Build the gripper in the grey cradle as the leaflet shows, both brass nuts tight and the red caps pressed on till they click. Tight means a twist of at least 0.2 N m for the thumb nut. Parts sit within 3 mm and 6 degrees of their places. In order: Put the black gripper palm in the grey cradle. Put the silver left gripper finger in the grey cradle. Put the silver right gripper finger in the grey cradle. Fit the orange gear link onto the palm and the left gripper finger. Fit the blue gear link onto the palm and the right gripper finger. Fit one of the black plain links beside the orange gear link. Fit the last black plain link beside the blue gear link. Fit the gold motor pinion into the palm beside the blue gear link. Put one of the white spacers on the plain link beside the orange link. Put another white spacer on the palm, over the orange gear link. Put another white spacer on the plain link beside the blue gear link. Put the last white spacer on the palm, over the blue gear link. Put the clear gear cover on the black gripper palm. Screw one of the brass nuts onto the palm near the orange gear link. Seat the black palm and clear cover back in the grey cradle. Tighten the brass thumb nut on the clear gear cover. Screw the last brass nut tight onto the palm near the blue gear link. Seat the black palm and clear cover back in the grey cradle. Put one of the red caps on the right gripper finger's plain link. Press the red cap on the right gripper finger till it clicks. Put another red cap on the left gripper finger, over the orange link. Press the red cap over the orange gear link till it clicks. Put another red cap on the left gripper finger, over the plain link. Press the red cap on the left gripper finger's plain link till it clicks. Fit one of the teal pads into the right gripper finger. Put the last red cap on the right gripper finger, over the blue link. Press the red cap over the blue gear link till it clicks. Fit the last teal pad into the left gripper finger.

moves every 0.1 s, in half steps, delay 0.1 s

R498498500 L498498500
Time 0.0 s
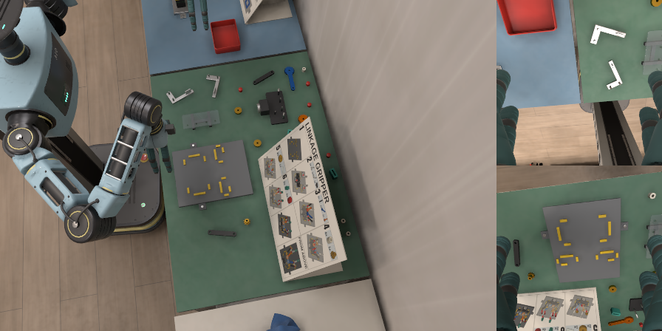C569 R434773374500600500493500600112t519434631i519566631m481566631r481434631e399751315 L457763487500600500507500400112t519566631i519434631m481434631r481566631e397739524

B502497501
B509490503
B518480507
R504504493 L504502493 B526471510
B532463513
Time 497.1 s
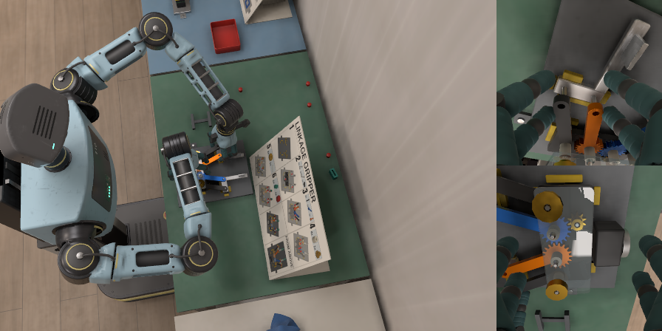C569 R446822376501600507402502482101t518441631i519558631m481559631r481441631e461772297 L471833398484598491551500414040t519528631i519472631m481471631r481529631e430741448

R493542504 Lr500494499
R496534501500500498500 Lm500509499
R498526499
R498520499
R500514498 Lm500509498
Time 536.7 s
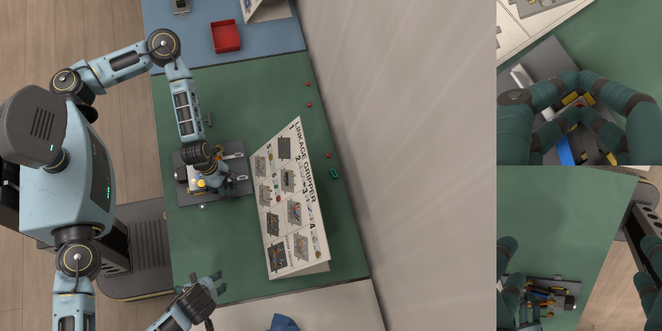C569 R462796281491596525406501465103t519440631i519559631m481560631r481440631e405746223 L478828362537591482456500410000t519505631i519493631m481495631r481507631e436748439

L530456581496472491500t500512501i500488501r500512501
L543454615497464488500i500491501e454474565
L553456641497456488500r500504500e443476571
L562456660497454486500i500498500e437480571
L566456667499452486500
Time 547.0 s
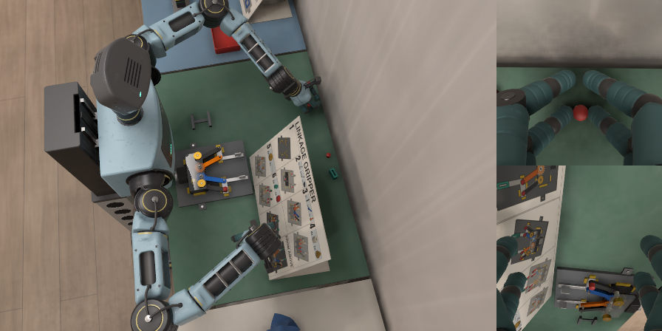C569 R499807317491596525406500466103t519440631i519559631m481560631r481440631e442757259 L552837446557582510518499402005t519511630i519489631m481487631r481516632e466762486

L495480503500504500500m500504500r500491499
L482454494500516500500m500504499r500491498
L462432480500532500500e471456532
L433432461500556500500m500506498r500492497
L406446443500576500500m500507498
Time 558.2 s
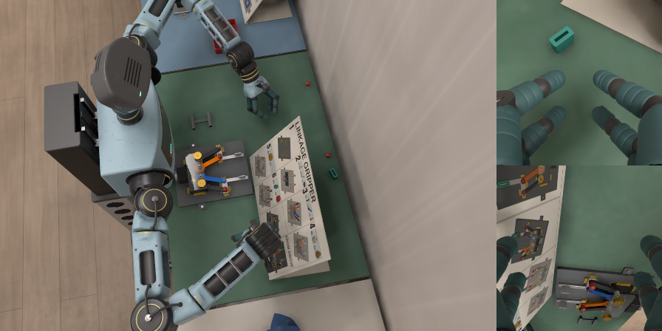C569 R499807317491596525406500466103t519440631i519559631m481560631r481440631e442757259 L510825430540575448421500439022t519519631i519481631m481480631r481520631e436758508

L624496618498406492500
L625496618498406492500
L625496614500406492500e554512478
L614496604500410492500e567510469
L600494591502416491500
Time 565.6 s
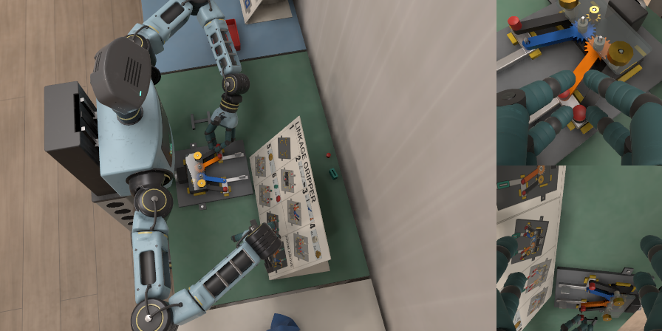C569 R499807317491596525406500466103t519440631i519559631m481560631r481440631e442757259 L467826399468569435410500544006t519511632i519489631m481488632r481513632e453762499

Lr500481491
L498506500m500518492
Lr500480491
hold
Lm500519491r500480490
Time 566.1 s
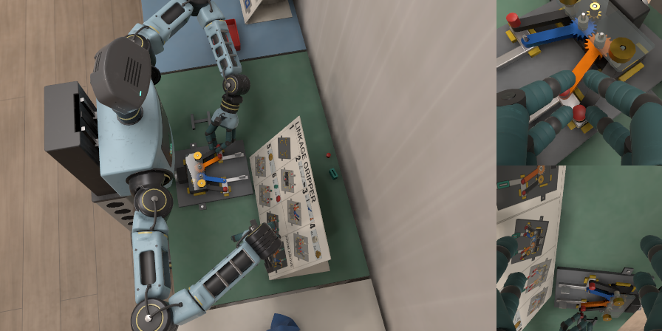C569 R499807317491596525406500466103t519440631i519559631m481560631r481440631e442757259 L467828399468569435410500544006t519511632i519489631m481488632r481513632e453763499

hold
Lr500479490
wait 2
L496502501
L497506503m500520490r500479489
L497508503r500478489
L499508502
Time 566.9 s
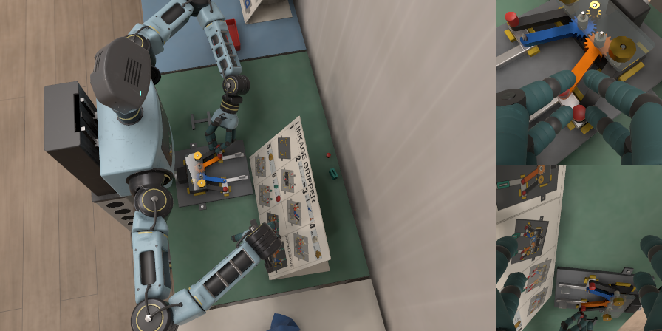C569 R499807317491596525406500466103t519440631i519559631m481560631r481440631e442757259 L467828399468569435410500544006t519511632i519489631m481487632r481513632e453763499

Lm500521490
Lr500478489
Lm500521489
L498500500m500522489
Lr500477489
hold
Lt500506500i500494500m500517490r500482490
Lt500508499i500492500m500514490r500485490
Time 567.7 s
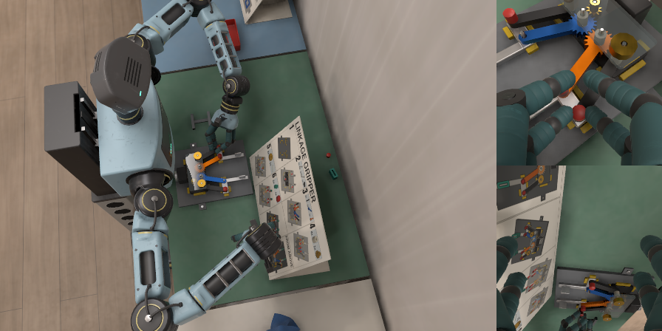C569 R499807317491596525406500466103t519440631i519559631m481560631r481440631e442757259 L467829399468569435410500544006t519511632i519489631m481487632r481512631e453764499

Lm500513491r500486491
Lt500503500m500512492r500487492
Lm500511494r500488493
Lm500510495r500489494
Lm500509496r500490495
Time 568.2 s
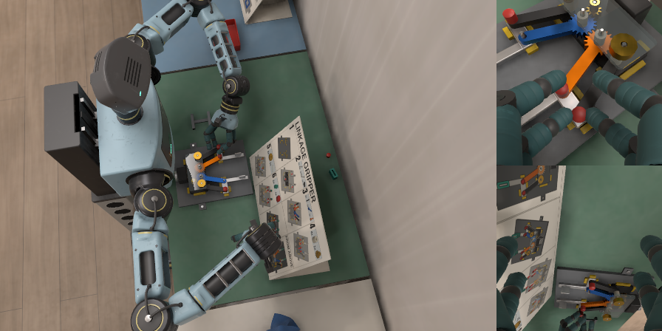C569 R499807317491596525406500466103t519440631i519559631m481560631r481440631e442757259 L467829399468569435410500544021t519519631i519481631m481487629r481513629e453764499

Lm500508496r500491495
Lm500507497r500492496
L498494500r500493497
L498490500m500506498r500494498
L498486500501498498500m500505499r500495499
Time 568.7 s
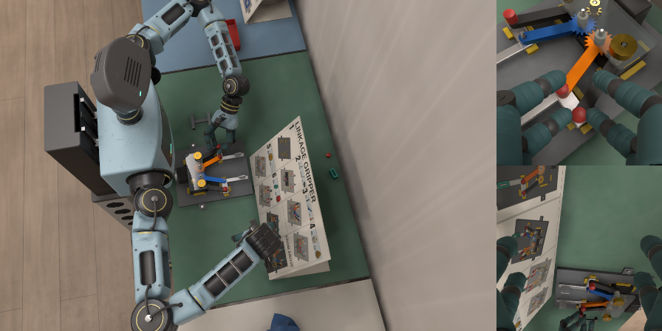C569 R499807317491596525406500466103t519440631i519559631m481560631r481440631e442757259 L467829399468569435410500544021t519519631i519481631m481487629r481513628e453764499

L496486499m500504500
L496486499503500497500m500503500r500496500
L496490499m500502500r500497500
Lr500498500
L498496500m500501500r500499500
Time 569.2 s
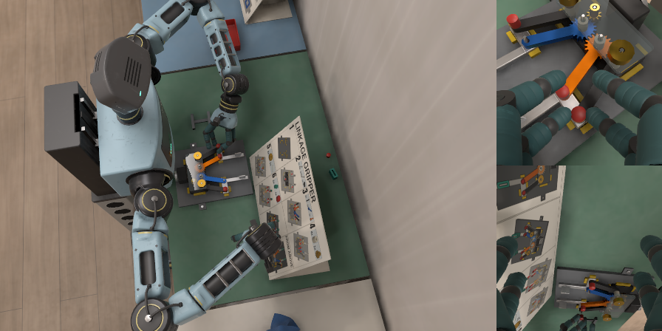C569 R499807317491596525406500466103t519440631i519559631m481560631r481440631e442757259 L467826399469571436410500544021t519519631i519481631m481485630r481514630e453762499

Lr500499500
Lm500500501r500501500
Lm500499500r500501500
Lm500499500r500502500
Lm500498500r500503501
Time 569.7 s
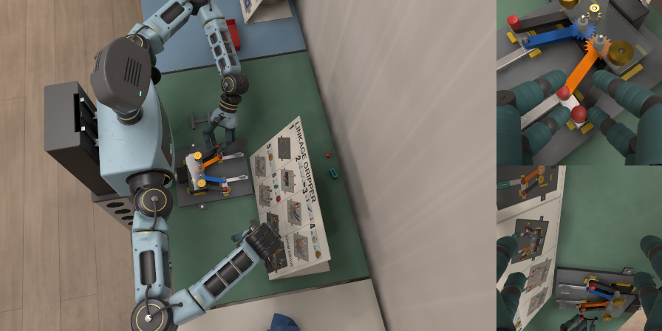C569 R499807317491596525406500466103t519440631i519559631m481560631r481440631e442757259 L467826399469571436410500544021t519519631i519481631m481485631r481515630e453762499

Lm500497501r500503501
Lt500494500i500505500m500504501r500497501
Lm500504500
Lt500494500i500505500m500505500r500495500
Lt500494500i500505500m500506500r500495500
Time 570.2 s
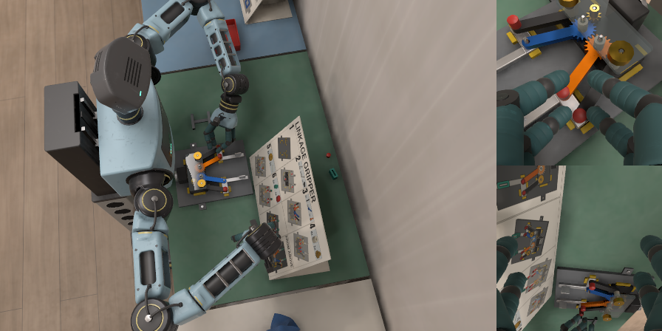C569 R499807317491596525406500466103t519440631i519559631m481560631r481440631e442757259 L467826399469571436410500544012t519514631i519485631m481486631r481514631e453762499

Lt500494500i500505500r500495500
Lt500494500i500505500m500505500r500495500
Lt500495500i500505500m500506500r500495500
Li500505500r500495500
Lt500498499i500502499m500502499r500498499
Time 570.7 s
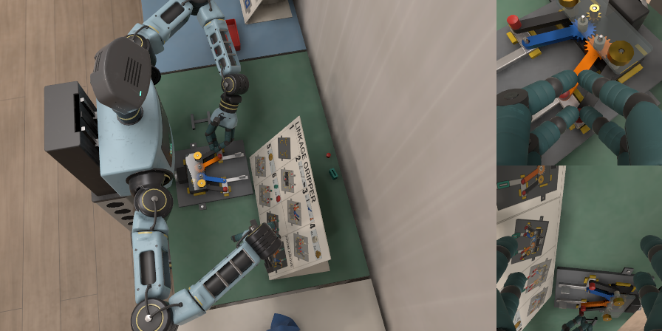C569 R499807317491596525406500466103t519440631i519559631m481560631r481440631e442757259 L467826399469571436410500544000t519506631i519491631m481492631r481508631e453762499

Lt500491496i500513494m500513494r500487494
L498500500t500483491i500524486m500524486r500476486
L498502500t500477485i500534476m500534475r500466476
L498506500r500467476
L498510500
L498512500t500478486
L499516502
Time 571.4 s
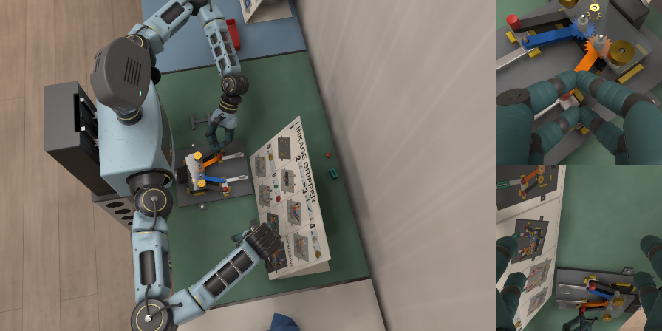C569 R499807317491596525406500466103t519440631i519559631m481560631r481440631e442757259 L467827399469571436410500544000t519502630i519493631m481495631r481505631e453762499

L499516502
hold
hold
L501506504t500479486m500532476
L504498507t500485490i500527482m500526482r500474482
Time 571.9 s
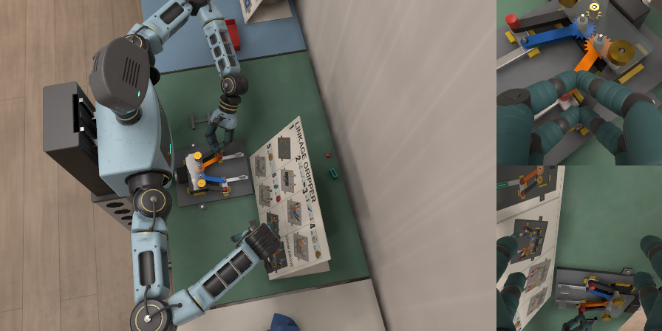C569 R499807317491596525406500466103t519440631i519559631m481560631r481440631e442757259 L467827399469571436410501544000t519502630i519493631m481495631r481505630e453763499

L515494519504496499500t500500497i500509494m500507494r500493494
Re500500500 L531492534508494498500t500514501i500491500m500489500r500511500e488482509
L557490556511490495500t500515502i500487501m500485501r500513501e482476513
L579492571515488492500t500512502e482476513
R496498501 L604492580518486491500r500508501e496478501
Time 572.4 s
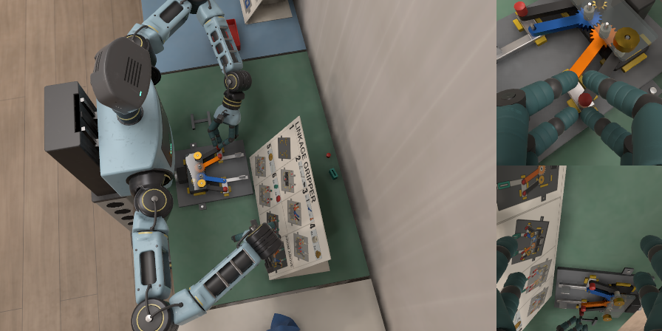C569 R499807317491596525406500466103t519440631i519559631m481560631r481440631e442757259 L472826403472573438409500541009t519513631i519488630m481489630r481512630e451761500

L626494578520484491500e512480491
L645494563523482492500e537480473
L657494544523482492500e557484455
L662492516523482492500e577488434
L661492494523484492500e586490415
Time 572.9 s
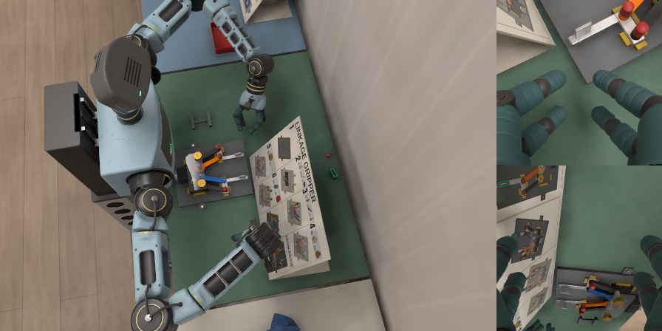C569 R499807317491597525406500466103t519440631i519559631m481560631r481440631e442757259 L497825417481582445405499531022t519519631i519481631m481481631r481520631e455757498

L646494475521484493500e584488405
L625494465520484491500
L592494465517486492500
L563494472513490493500
L535496483
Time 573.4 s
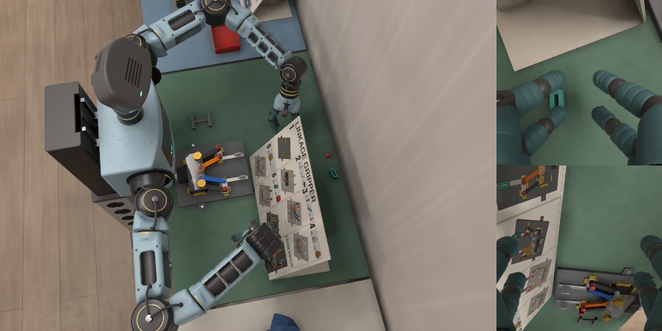C569 R499807317491597525406500466103t519440631i519559631m481560631r481440631e441757259 L524825414489589456402499522022t519519631i519481631m481481631r481520631e470755481

hold
hold
hold
hold
hold
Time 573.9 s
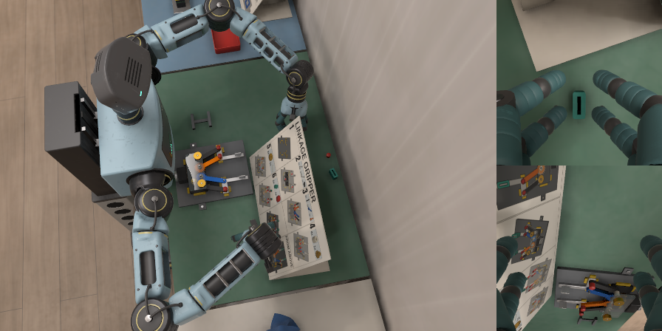C569 R499807317491596525406500466103t519440631i519559631m481560631r481440631e441757259 L529824412492591458402500519022t519519631i519481631m481481631r481520631e472755477

L498508500t500502500i500498500m500498500r500501500
L498520500500498500500
L499534502
L499542502
L499542502
L496540501
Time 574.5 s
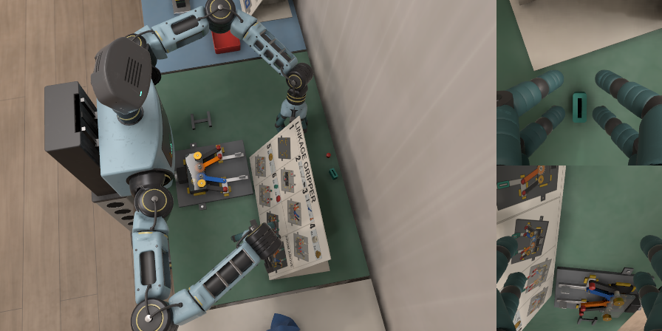C569 R499807317491596525406500466103t519440631i519559631m481560631r481440631e441757259 L529829412492591459402500518026t519521631i519479631m481479631r481521631e473757476

L496532501
L496526501
L499518502
L499514502
hold
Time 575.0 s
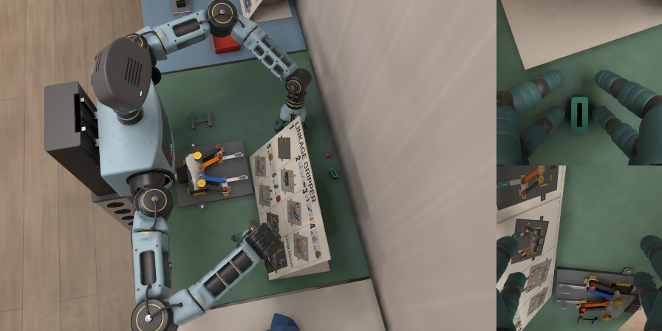C569 R499807317491596525406500466103t519440631i519559631m481560631r481440631e441757259 L529835411492591458402500518026t519521631i519479631m481479631r481521631e473761475

hold
hold
hold
Lt500494500i500505500m500506500r500495500
hold
L496498501t500494500i500505500r500495500
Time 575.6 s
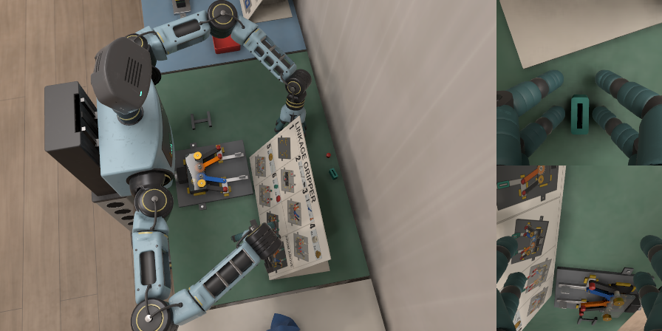C569 R499807317491596525406500466103t519440631i519559631m481560631r481440631e441757259 L529836412492591459402500518024t519520631i519480631m481480631r481520631e474761475

Lt500495500i500505500m500506500r500495500
Lt500498500i500503500m500503500r500497500
Lt500497498i500504498m500505498r500495498
Lr500496498
Lt500498499i500502499
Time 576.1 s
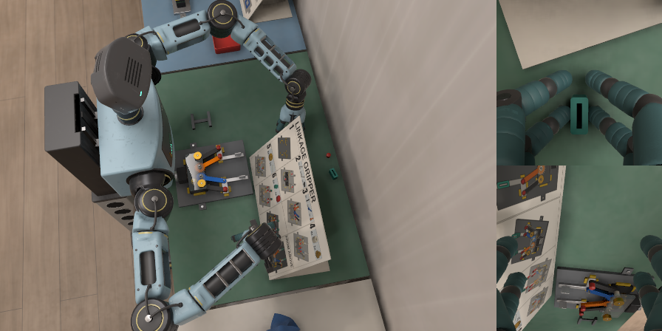C569 R499807317491596525406500466103t519440631i519559631m481560631r481440631e441757259 L529836411492591459402500518009t519512630i519487630m481486631r481515631e473761475

hold
hold
hold
L497488503
L495474503500498500500
L483452506500486500500
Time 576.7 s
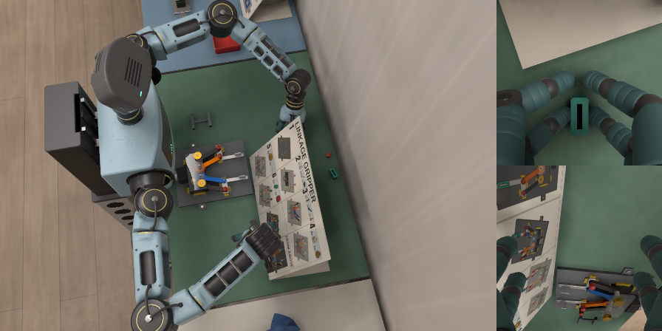C569 R499807317491596525406500466103t519440631i519559631m481560631r481440631e441757259 L529836411492591459402500518006t519511630i519488630m481486631r481515631e473761476

L464436511500468500500e468444547
L435436522500444500500e443422571
L406448529500424500500e423414583
L378468530498408500500e409418582
L359482520498400500500e409446576
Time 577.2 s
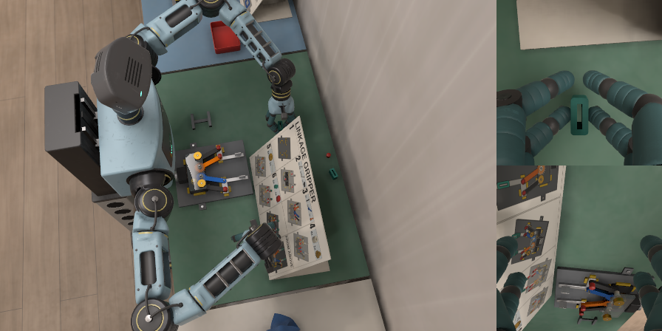C569 R499807317491596525406500466103t519440631i519559631m481560631r481440631e441757259 L522826414504591459400501493006t519511630i519488630m481486631r481515631e466750486

L360492483496398501500e442482549
L375496442496396501500e495500505
L408496401496396501500
L440496373496394499500
L462496355495394497500
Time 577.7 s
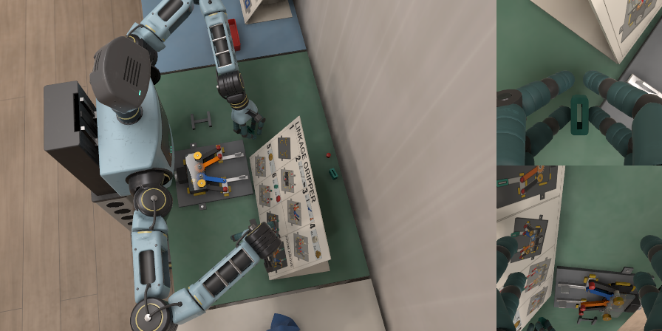C569 R499806318491597525406500466103t519440631i519559631m481560631r481440631e442757259 L498824411529591471428501431006t519511630i519488630m481486631r481515631e458744492

L475496348495394495500
L479494357497396495500e587524293
L481496373497402497500e557528305
L485500403498422499500e530524346
L488506433498444499500
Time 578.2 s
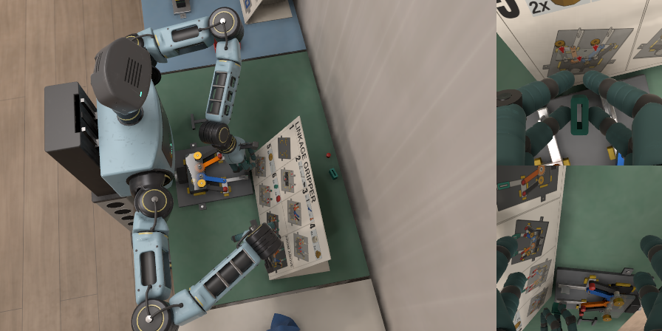C569 R499807317491597525406500466103t519440631i519559631m481560631r481440631e442757259 L493824383542591497490501400006t519511630i519488630m481486631r481515631e479747456

L491506463498466499500
hold
hold
hold
L498500500
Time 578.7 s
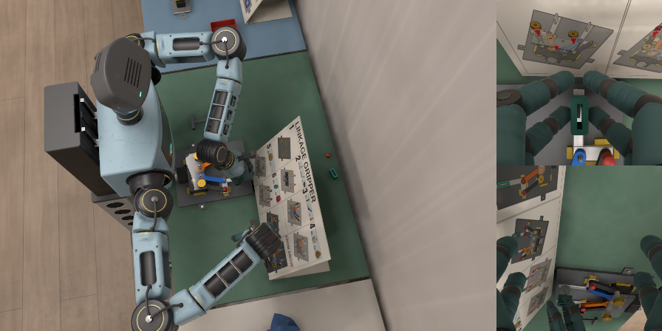C569 R499807317491596525406500466103t519440631i519559631m481560631r481440631e442757259 L492825375542591507516500401006t519511630i519488630m481486631r481515631e480750442

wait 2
L499504502500502500500
L499506502500504500500
L499508502
L499506502
L499506502
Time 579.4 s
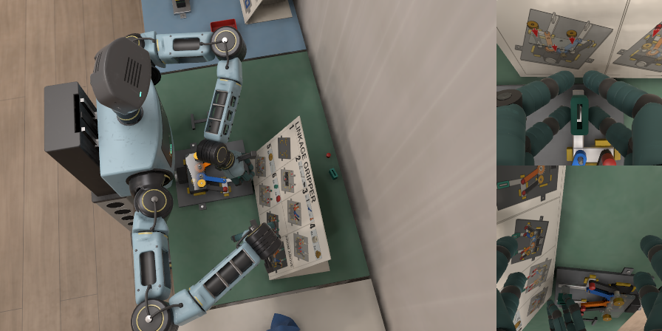C569 R499807317491596525406500466103t519440631i519559631m481560631r481440631e442757259 L492826375542591506515500401006t519511630i519488630m481486631r481515631e480750442

L499506502
L497506503
L496506501
hold
L498502500
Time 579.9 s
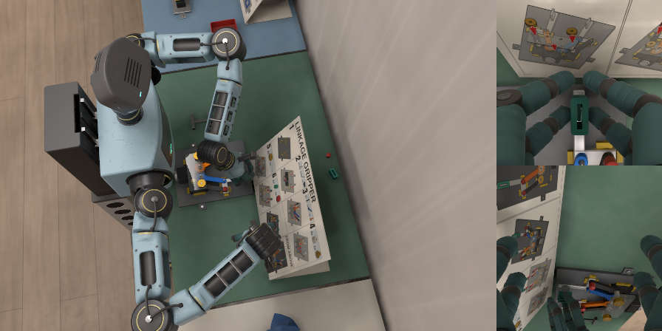C569 R499807317491596525406500466103t519440631i519559631m481560631r481440631e442757259 L492827375542591506514500401006t519511630i519488630m481486631r481515631e481751442

hold
hold
hold
L499504502
L499508502
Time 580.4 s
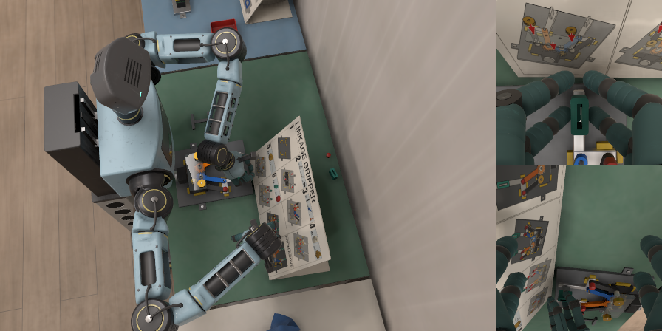C569 R499807317491596525406500466103t519440631i519559631m481560631r481440631e442757259 L492828375542591506514500401006t519511630i519488630m481486631r481515631e481751442

L499514502
L497518503
L497518503
hold
L498508500
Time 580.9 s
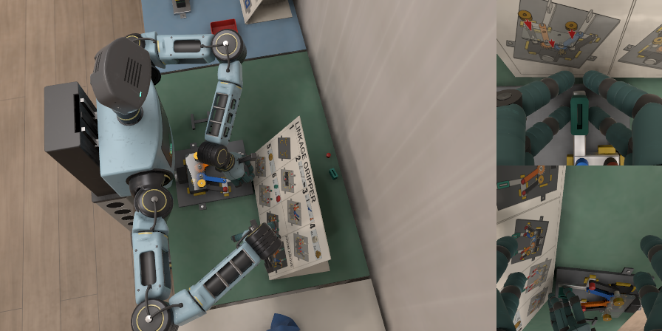C569 R499807317491596525406500466103t519440631i519559631m481560631r481440631e442757259 L492830375542591506514500401006t519511630i519488630m481486631r481515631e481753442

L498506500
hold
hold
hold
hold
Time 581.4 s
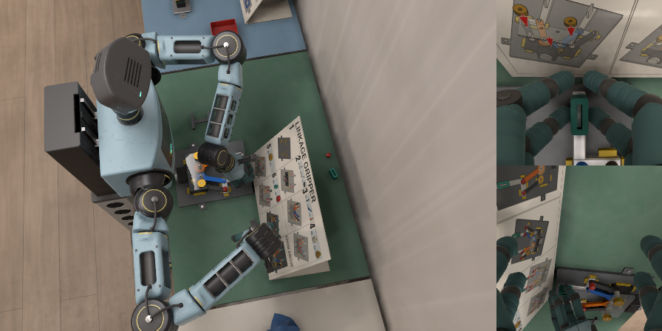C569 R499807317491596525406500466103t519440631i519559631m481560631r481440631e442757259 L492832375542591506514500401006t519511630i519488630m481486631r481515631e481753441

hold
Lt500501500i500499500m500503499r500497499
Lt500505501i500496501m500499500r500500499
Lt500508501i500493501m500495500r500504500
Lt500508501i500493501m500494500r500505500
hold
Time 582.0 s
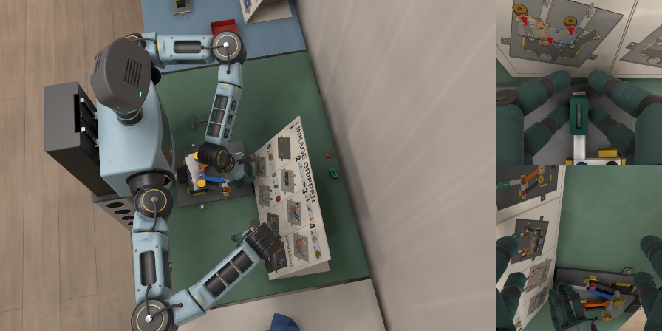C569 R499807317491596525406500466103t519440631i519559631m481560631r481440631e442757259 L492832375542591506514500401016t519516631i519484631m481483631r481517631e481753441

hold
hold
Li500499500
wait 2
L499486502
L497474503
L493462512500504498500
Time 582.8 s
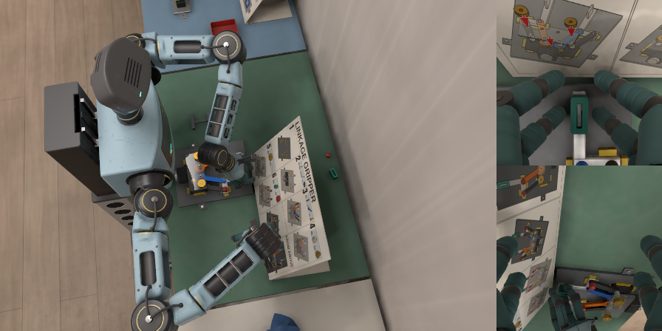C569 R499807317491596525406500466103t519440631i519559631m481560631r481440631e442757259 L492832375542591506514500401024t519520631i519480631m481480631r481520631e481753442

L485460524499506494500
L476470553501512487500
L469482582502518481500
L476492613503522477500
L494496635502524475500
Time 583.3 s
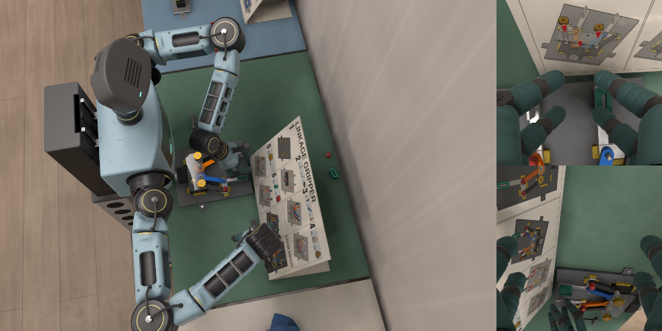C569 R499807317491596525406500466103t519440631i519559631m481560631r481440631e442757259 L489825382547588504509499400024t519520631i519480631m481480631r481520631e480748449

L526498640500526475500
L559500632500526475500
L589500610500526475500e435478623
L614500589498526474500e438488600
L631498565498526474500e449516585
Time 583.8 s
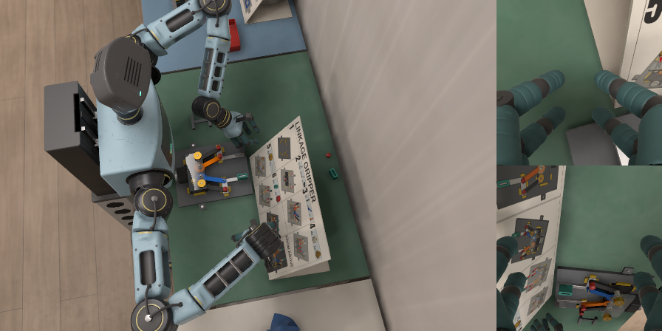C569 R499807318491596525406500466103t519440631i519559631m481560631r481440631e442757259 L499825408563577492489499401024t519520631i519480631m481480631r481520631e471742475

L643498547496526474500e456556581
L649498529495526472500e469582567
L654500516493526473500e484590543
L654500499493526471500e504580509
L654500481491526471500e519574487
